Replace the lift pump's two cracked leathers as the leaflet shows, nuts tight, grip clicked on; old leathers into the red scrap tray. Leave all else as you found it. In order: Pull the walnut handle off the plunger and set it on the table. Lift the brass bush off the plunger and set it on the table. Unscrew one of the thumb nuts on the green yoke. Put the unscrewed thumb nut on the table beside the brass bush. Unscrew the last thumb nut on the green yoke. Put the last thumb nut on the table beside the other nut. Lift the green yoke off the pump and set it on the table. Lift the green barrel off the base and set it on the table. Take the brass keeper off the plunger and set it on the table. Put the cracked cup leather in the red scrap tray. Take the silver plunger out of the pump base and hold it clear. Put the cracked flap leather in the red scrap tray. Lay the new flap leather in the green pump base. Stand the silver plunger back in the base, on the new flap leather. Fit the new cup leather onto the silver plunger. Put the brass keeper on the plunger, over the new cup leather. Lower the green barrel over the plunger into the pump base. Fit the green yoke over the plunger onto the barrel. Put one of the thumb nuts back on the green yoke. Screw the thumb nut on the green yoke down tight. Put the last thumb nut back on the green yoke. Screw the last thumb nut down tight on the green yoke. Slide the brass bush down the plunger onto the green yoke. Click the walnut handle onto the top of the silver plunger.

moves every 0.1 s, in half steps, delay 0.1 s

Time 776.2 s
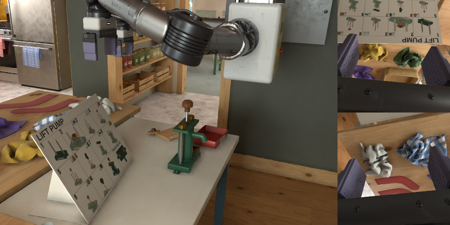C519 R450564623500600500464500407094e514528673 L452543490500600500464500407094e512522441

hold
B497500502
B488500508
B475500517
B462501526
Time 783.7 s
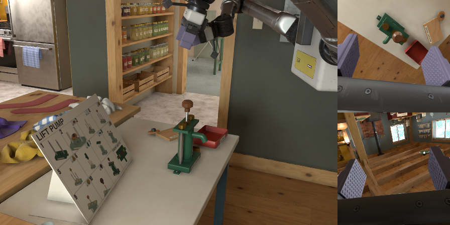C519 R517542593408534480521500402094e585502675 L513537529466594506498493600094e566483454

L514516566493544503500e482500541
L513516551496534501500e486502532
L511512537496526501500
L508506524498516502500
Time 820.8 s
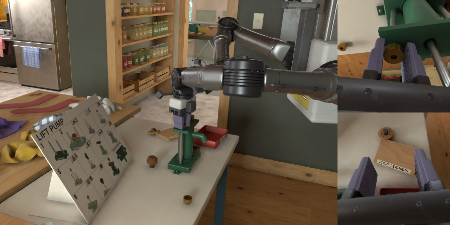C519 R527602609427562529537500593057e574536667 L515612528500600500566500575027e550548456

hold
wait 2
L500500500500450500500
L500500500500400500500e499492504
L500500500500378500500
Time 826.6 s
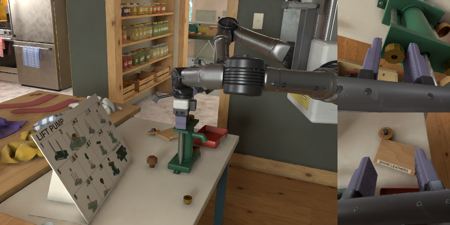C519 R527602609427562529537500593057e574536667 L515612528500600500531500595035e550547456

L500500500500546500500
L500500498500518500500
hold
hold
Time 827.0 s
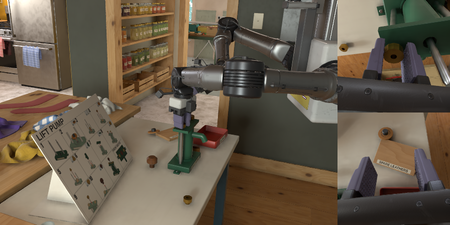C519 R527602609427562529537500593057e574536667 L515611528500600500567500574027e550548456

hold
hold
L500502498500450500500e499494504
L500502498500400500500
L500502498500378500500e502486502
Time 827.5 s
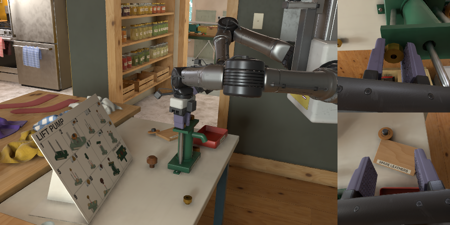C519 R527602609427562529537500593057e574536667 L515611528500600500548500588027e550548456

L500502500500376500500
L500502500500374500500
L500502500500374500500e499492504
L500502500500374500500e501484504
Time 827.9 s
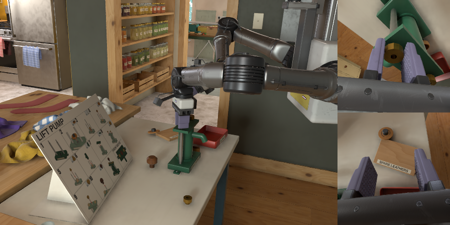C519 R527602609427562529537500593057e574536667 L515611528500600500462500592027e550546457

L500502500500376500500
L500502500502376500500e502488502
L500502500502376500500
L500502500500376500500e501484506
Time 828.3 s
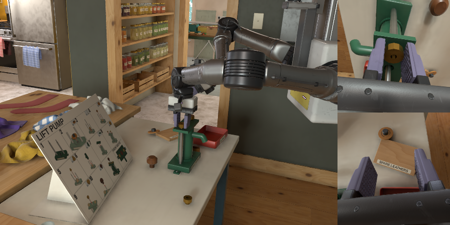C519 R527602609427562529537500593057e574536667 L515611528500600500404500528027e551543458

L500502500500376500500
L500502502500376500500e501486506
L500502502500376500500
L498502502500376500500e500484510
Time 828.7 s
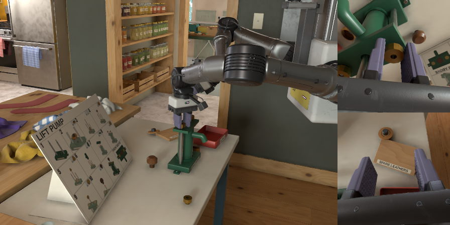C519 R527602609427562529537500593057e574536667 L516611528500600500418500442027e551540459

L498502500500376500500
L498502500500376500500e502480511
L498502500500376500500
L498502500500376500500e502478511
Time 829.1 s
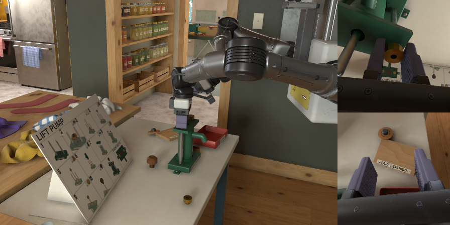C519 R527602609427562529537500593057e574536667 L516611528501600500494500400027e551536460

L498502500500376500500
L498502500500376500500e504476511
L498502500500376500500
L498502500500376500500e503476517
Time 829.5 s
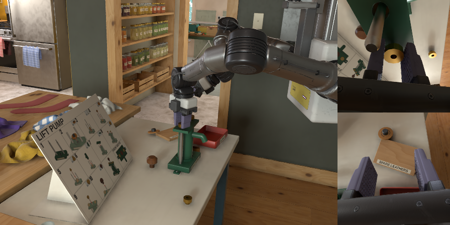C519 R527602609427562529537500593057e574536667 L515611528500600500574500433027e552532463

L498502498500384500510
L498502498500426500508
L500502498500470500500
hold
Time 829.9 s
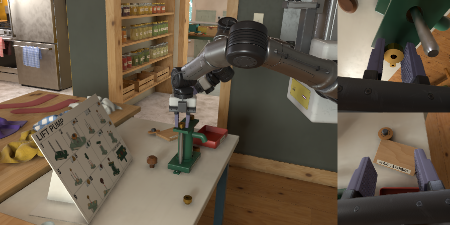C519 R527602609427562529537500593057e574536667 L515611528500600501600500493027e552528465

hold
hold
L500500502500510500500
L500500500500550500500
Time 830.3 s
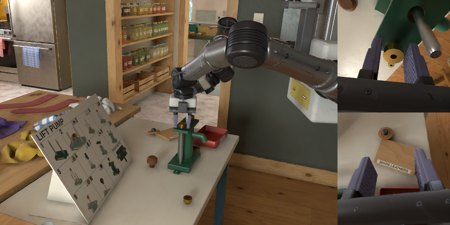C519 R527602609427562529537500593057e574536667 L515611528500600500600500493035e552528465

L500500500500594500500e498516491
L500500500500616500500
L500498500500620502500
L498500500500622502500e496522487
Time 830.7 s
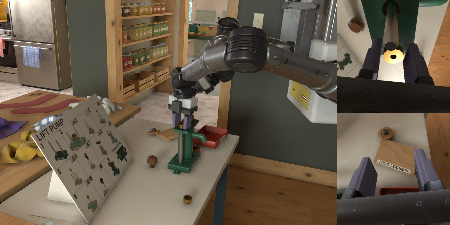C519 R527602609427562529537500593057e574536667 L515611528500600500575500434035e552531463

L500500500500624500500
L500500500500622500500e497518493
L500502500500622500500
L500500502500622500500
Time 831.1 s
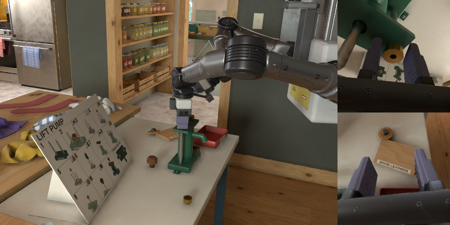C519 R527602609427562529537500593057e574536667 L515611528500600500496500400035e551536461

L500500500498622500500e497518493
L500500500500622502500
L500500500500622500500e499512496
L500502500500622500500
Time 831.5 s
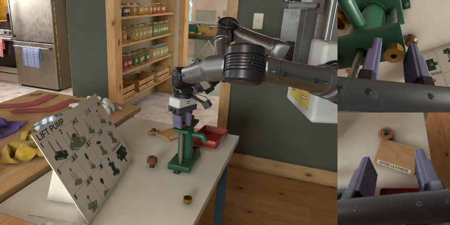C519 R527602609427562529537500593057e574536667 L515611528500600500420500440035e551540459

L500500500500622500500e498510498
L500500500500622500500
L500500500500622500500
L500500500500620502500e498512498
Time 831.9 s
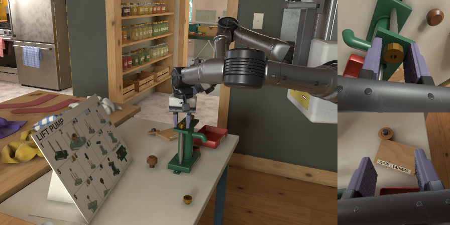C519 R527602609427562529537500593057e574536667 L515611528500600500403500524035e551542458

L500500500500622502500
L500500500500622500500e498510500
L500502500498622500500
L500500500500622500500e501506496
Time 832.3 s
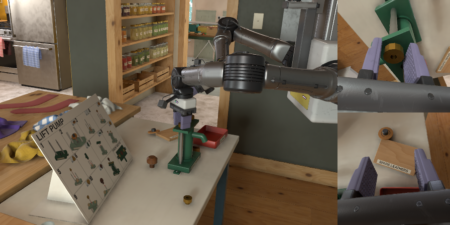C519 R527602609427562529537500593057e574536667 L515611528500600500456500590035e550545457

L500500500500622500500
L500500500500622500500
L500500500500614500465e501506496
L500500500500582500500
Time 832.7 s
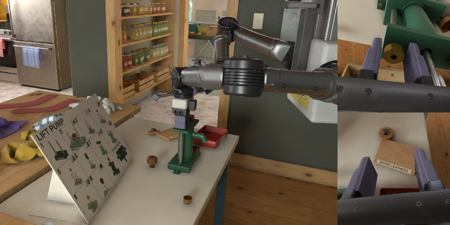C519 R527602609427562529537500593057e574536667 L515611528500600500541500591035e550548456

L500500500500546500500
L500500500500518500500
hold
hold
